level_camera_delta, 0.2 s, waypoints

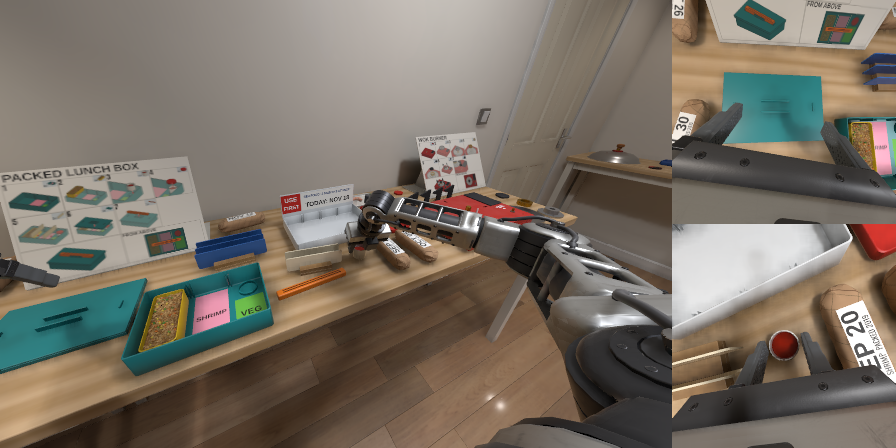R 73 396 556, -12 87 48, 97 0 23, 47. L -563 280 280, -12 84 53, 97 0 23, 110. Base. Camera 1290, 0 49 87, 100 0 0

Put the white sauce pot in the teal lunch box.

R500500500500500500497
